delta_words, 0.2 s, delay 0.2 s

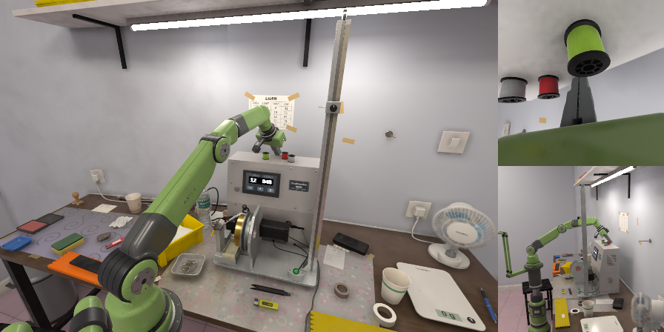R 130 299 914, 39 79 48, -78 0 62, 0. Camera 666, 0 36 93, 100 0 0

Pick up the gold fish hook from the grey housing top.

R left 3 down 5 away 1 tipaway 0 open 1
